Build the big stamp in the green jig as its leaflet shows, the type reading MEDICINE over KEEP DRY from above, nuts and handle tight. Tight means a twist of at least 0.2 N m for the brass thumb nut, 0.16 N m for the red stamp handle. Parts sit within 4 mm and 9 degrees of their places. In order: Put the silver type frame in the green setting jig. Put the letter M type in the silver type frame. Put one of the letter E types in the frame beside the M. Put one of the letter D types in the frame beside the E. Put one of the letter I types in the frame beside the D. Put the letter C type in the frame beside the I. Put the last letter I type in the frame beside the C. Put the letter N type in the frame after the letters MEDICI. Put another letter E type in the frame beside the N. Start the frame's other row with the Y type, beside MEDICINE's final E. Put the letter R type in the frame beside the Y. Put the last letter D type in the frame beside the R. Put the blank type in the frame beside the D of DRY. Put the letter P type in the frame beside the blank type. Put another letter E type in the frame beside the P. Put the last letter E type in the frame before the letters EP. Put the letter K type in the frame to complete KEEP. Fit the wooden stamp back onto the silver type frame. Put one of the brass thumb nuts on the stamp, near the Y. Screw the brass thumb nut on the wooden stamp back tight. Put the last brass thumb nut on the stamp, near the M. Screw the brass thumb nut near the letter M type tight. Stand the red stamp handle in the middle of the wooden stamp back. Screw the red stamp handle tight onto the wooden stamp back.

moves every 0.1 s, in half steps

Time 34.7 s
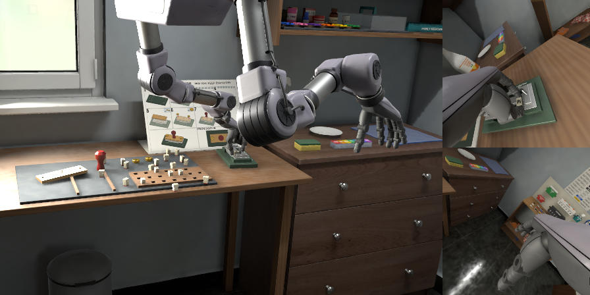C517 R601585557500600500579500562096t515488623i526605624m505606625r484606622l460602603e525555486 L523641708500600500414500448007t514469624i522439626m505455562r488457556l472460551e455563638

L500500500i500499500
Lt500501500i500499500
Lt500503500i500497500
Lt500504500i500496500
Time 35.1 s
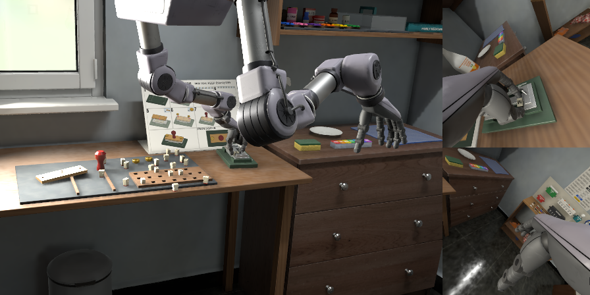C517 R601585557500600500579500562096t515488623i526605624m505606625r484606622l460602603e525555486 L523641708500600500414500448010t514471624i522437625m505455562r488457556l472460551e455563638

Li500495500
Lt500501500i500498500
Lt500499500
Li500501500
L500496500
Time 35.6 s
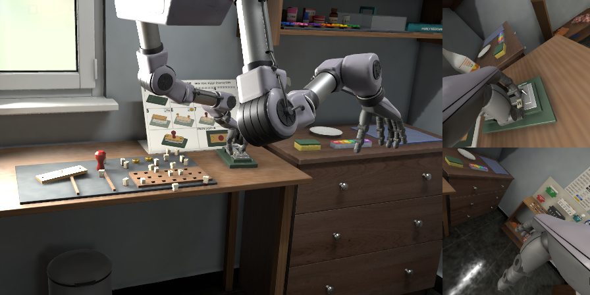C517 R601585557500600500579500562096t515488623i526605624m505606625r484606622l460602603e525555486 L523640708500600500414500448013t514472624i522435625m505455562r488457556l472460551e455563638

L496484498m500500501
L486474493500496500500t500501500i500499500m500501505r500502505l500501504
L453474476500486500500t501501500m500501506r500503506l501503505
L419480457500478500500m500500506r500503507l501502506
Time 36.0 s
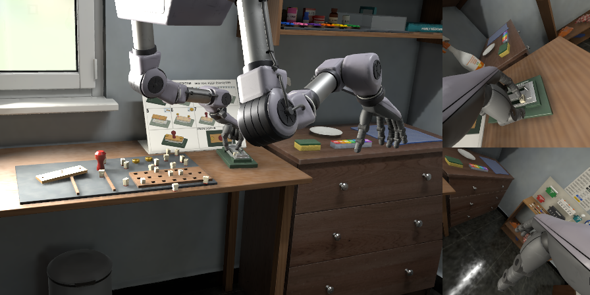C517 R601585558500600500579500562096t515488623i526605624m505606625r484606622l460602603e525555486 L516635705500600500418500443013t515473624i522434625m505456568r489460561l473462555e449565634

L399488444500472500500m500500506r500501505l500501505
L389490441500468500500m500501505r500500504
L389496441500468500500m500501504l500500502
L387500440500468500500
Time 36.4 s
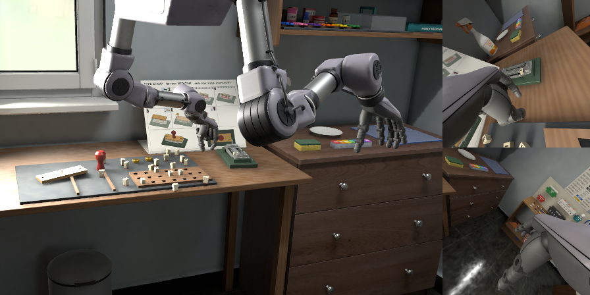C517 R601585557500600500579500562096t515488623i526605624m505606625r484606622l460602603e525555486 L493633692500600500434500425013t515473624i522434625m505457574r489460566l473462559e426565618

L385504441500468500500
L385506441500468500500
L387510440500468500500
L391514440500468500500
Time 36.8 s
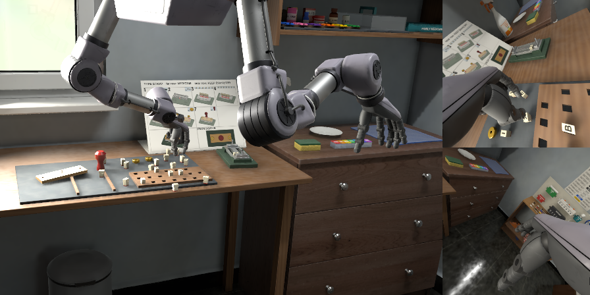C517 R601585557500600500579500562096t515488623i526605624m505606625r484606622l460602603e525555486 L468635679500600500454500411013t515473624i522434625m505456574r489460566l473462559e407557604

L392516442500468500500
L404518448500472500500
L426516460500480500500
L448512472500486500500
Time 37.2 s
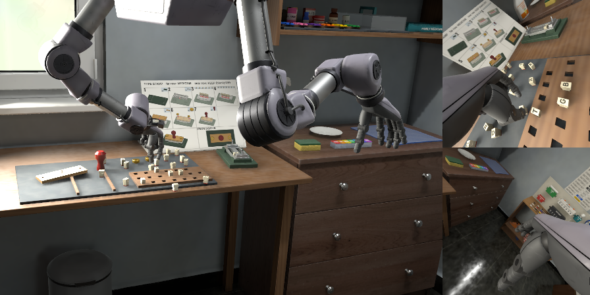C517 R601585557500600500579500562096t515488623i526605624m505606625r484606622l460602603e525555486 L449638668500600500471500404013t515473624i522434625m505456574r489460566l473462559e394548596

L475506488500492500500
L493502497
hold
hold
hold
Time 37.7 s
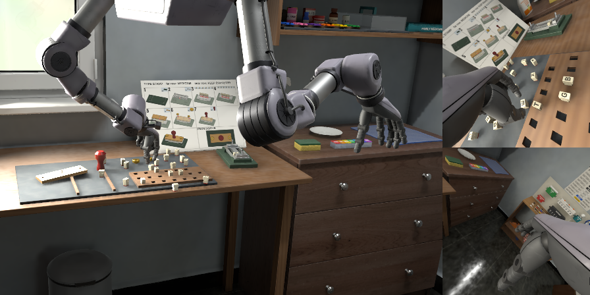C517 R601585557500600500579500562096t515488623i526605624m505606625r484606622l460602603e525555486 L447638667500600500473500404013t515473624i522434625m505456574r489460566l473462559e393546596

hold
L500510507498502501500
L502520513498504501500
L502526511501504502500
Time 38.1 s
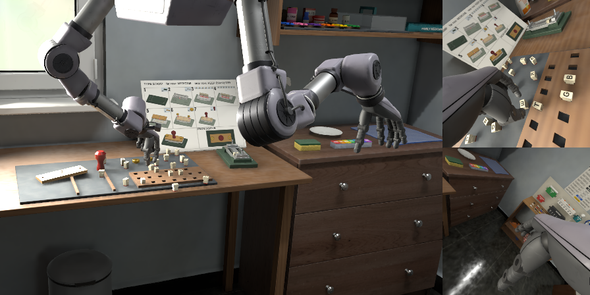C517 R601585557500600500579500562096t515488623i526605624m505606625r484606622l460602603e525555486 L448641669500600500471499404013t515473624i522434625m505456574r489460566l473462559e393547597

L501528504
L500518500
L500506500
hold
hold
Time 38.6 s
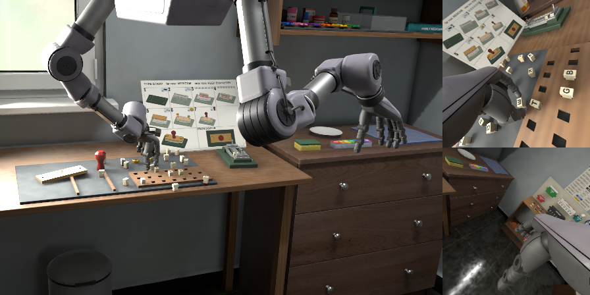C517 R601585557500600500579500562096t515488623i526605624m505606625r484606622l460602603e525555486 L448645669499600500471500404013t515473624i522434625m505456574r489460566l473462559e395549598

Lt500499500i500501500
Lt500496500i500504500
Li500504500
Lt500496500i500505500
Lt500496500i500505500
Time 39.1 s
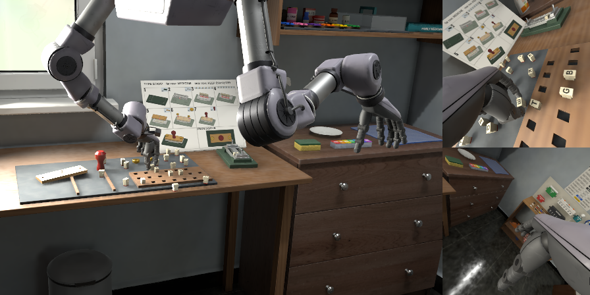C517 R601585557500600500579500562096t515488623i526605624m505606625r484606622l460602603e525555486 L448645669499600500471500404007t515469624i522438626m505456574r489460566l473462559e395549598

Li500505500
Lt500498499i500503499
Lt501493498i500507497m500500498r500499498l500500498
Lt501489496i499510495m500500497r500500497
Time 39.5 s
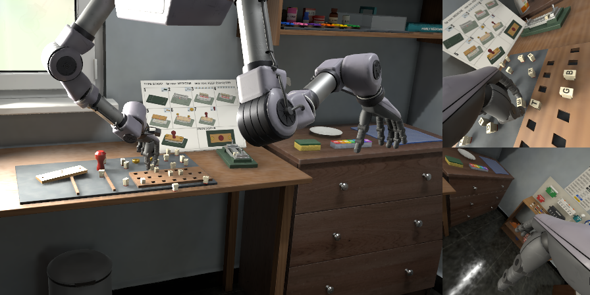C517 R601585557500600500579500562096t515488623i526605624m505606625r484606622l460602603e525555486 L448645669499600500471500404005t515469624i522440625m505456573r489460564l473462558e395549598

Li499510496m500500497r500500497l500500497
L503498501t502489497i499510497m500500497r500500497
L504486502m500500497r500500497l500500498
L511472505501504497500m500500497r500500497l500500498
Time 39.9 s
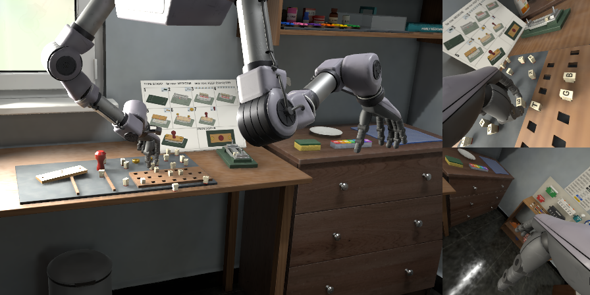C517 R601585557500600500579500562096t515488623i526605624m505606625r484606622l460602603e525555486 L448642670500600500470500404004t514467624i522440625m505456569r489460561l473462555e395549598

L536462522503512498500
L567458540505518497500i499511496m500500497r500499497l500499498
L592460552506524494500
L599468557506528494500m500500497r500499498l500499498
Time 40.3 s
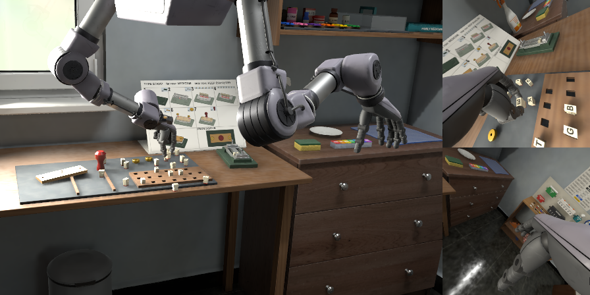C517 R601585557500600500579500562096t515488623i526605624m505606625r484606622l460602603e525555486 L464634679503600503456504410004t514467624i522440625m505456566r488459557l473461553e398552602

L603478559506530494500
L609484565507532493500m500499498r500499499l500499498
L613490567507534493500
L612494565506534491500
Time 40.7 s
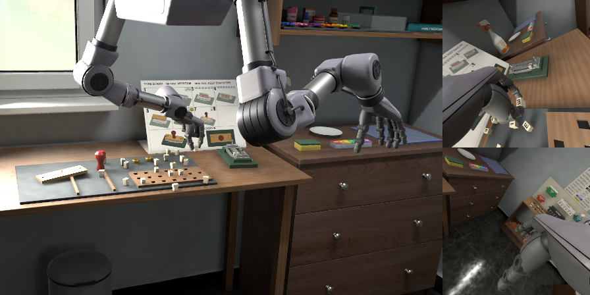C517 R601585557500600500579500562096t515488623i526605624m505606625r484606622l460602603e525555486 L485631691509599506439511422005t514467624i522440625m505455564r488458556l472461551e413561613

L609498565506532491500
L609502565504532492500
L605506562504530492500
L597508561503528491500
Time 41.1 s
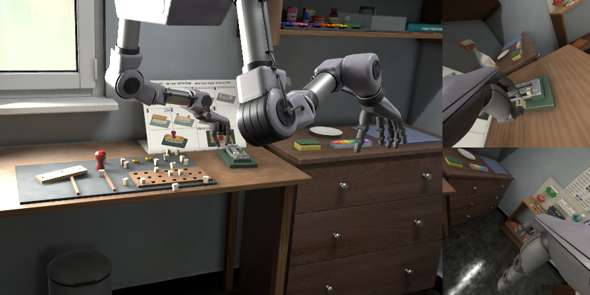C517 R601585557500600500579500562096t515488623i526605624m505606625r484606622l460602603e525555486 L512632707518598507421519441005t514467624i522440625m505455564r488458556l472460551e432565629

L573508545503522493500
L549506530502516496500
L522506512
L507502503499502498500
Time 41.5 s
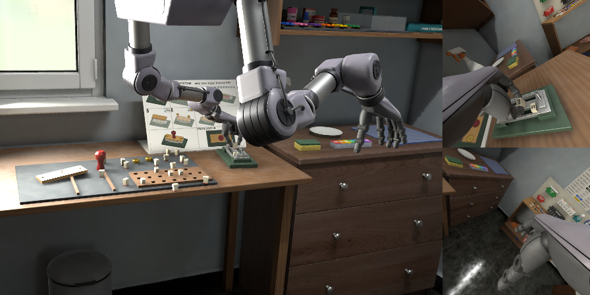C517 R601585557500600500579500562096t515488623i526605624m505606625r484606622l460602603e525555486 L521633713521598506417521449005t514467624i522440625m505455564r488458556l472460551e443564639

hold
hold
Lt504490497m500500499r500499499l500499500
hold
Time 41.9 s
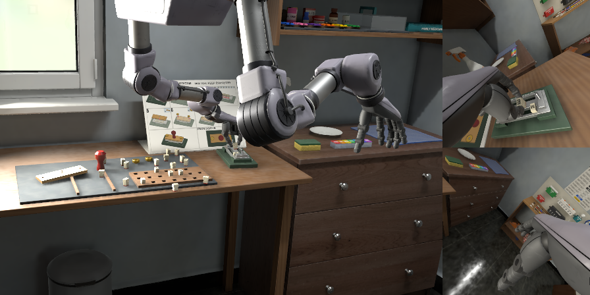C517 R601585557500600500579500562096t515488623i526605624m505606625r484606622l460602603e525555486 L521633713522597505417521449005t515468624i522440625m505455563r488457556l472460551e443564639

L500508500
L500520500
L502524499
L500522500
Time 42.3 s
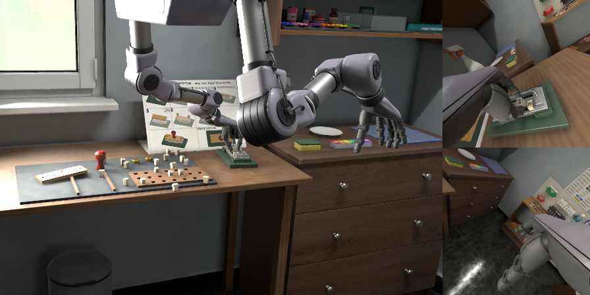C517 R601585557500600500579500562096t515488623i526605624m505606625r484606622l460602603e525555486 L521637712522597505417521449005t516468624i522440625m505455563r488457555l472460551e445564640

L500516500
L498508501
L497504499501498502500
L494504499500498507500
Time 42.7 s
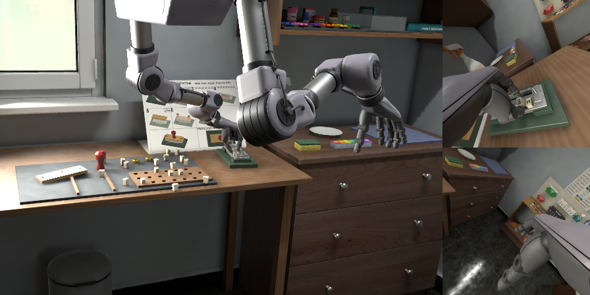C517 R601585557500600500579500562096t515488623i526605624m505606625r484606622l460602603e525555486 L521639713521598506417521449005t516468624i522441625m505455563r488457555l472460551e446564640

L499506498495500515500
L506508501493500526500t501489497
L513506501493500529500
L511504498495500522500
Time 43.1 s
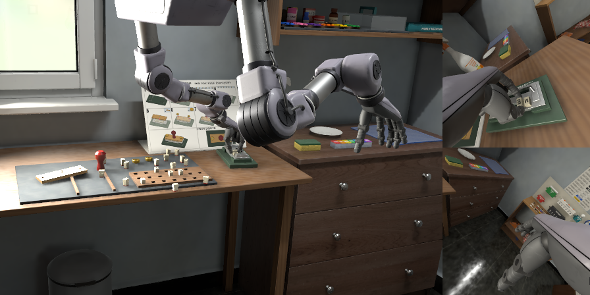C517 R601585557500600500579500562096t515488623i526605624m505606625r484606622l460602603e525555486 L522640712504600501415504448005t515468624i522440625m505455563r488457555l472460551e452563641

L508502497497500514500
L506502494
hold
L501500497
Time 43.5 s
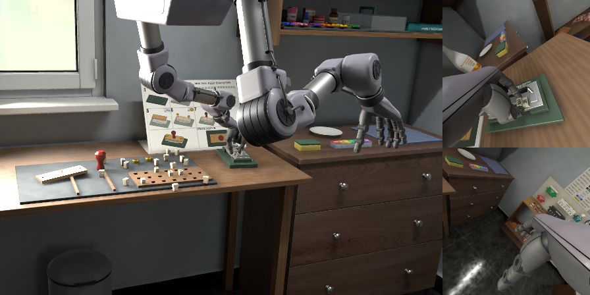C517 R601585557500600500579500562096t515488623i526605624m505606625r484606622l460602603e525555486 L523641712500600500415500448005t515468624i522441625m505455563r488457555l472460551e456563641

hold
hold
Lt502492498i500507497
Lt501498499i500502499
Lt500501500i500499500
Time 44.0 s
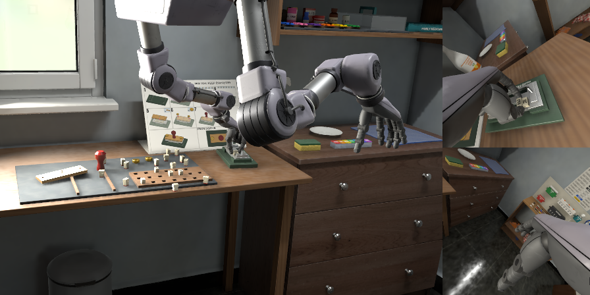C517 R601585557500600500579500562096t515488623i526605624m505606625r484606622l460602603e525555486 L522641711500600500415500448006t515468624i522440625m505455563r488457555l472460551e456563641

hold
Lt500501500i500499500
Li500499500
Lt500503500i500497500
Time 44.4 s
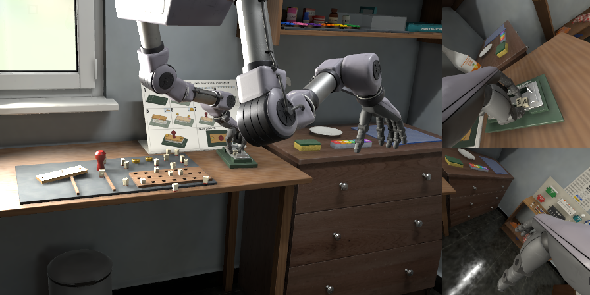C517 R601585557500600500579500562096t515488623i526605624m505606625r484606622l460602603e525555486 L523641711500600500415500448008t514470624i522438625m505455563r488457555l472460551e456563641

hold
hold
Lt501500500
Lt500499500
L500498500
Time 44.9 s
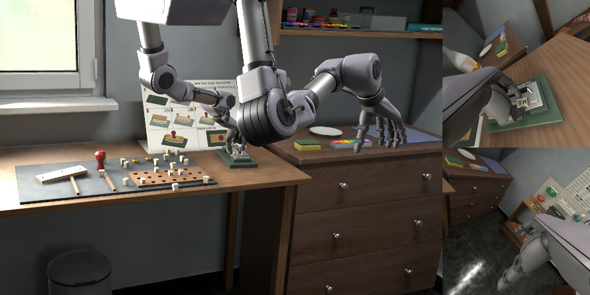C517 R601585557500600500579500562096t515488623i526605624m505606625r484606622l460602603e525555486 L523641711500600500415500448011t515472624i522436625m505455563r488457555l472460551e456563641

L499496498
L496484498t500501500i500499500m500501504r500502504l500501503
L486474490500496500500i500498500m500502507r500503506l500501504
L462476468500490500500m500502507r500502508l500501504
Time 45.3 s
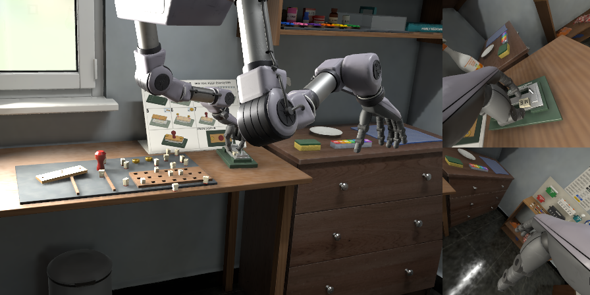C517 R601585558500600500579500562096t515488623i526605624m505606625r484606622l460602603e525555486 L520636710500600500416500446012t514473624i522435625m505457568r489459560l472461554e453563639

L433482441500482500500m500500506l500501504
L416490426500478500500m500499505r500500504l500501504
L410492421500476500500l500501503
L410494421500474500500r500500502l500501502
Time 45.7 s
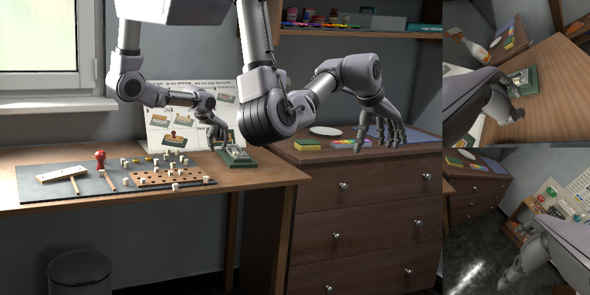C517 R601585557500600500579500562096t515488623i526605624m505606625r484606622l460602603e525555486 L502634694500600501426500433012t515473624i522434625m505457574r489460565l473462559e434566622

L409496419500474500500
L409500419498476501500
L410502421498476501500
L409502419500474500500
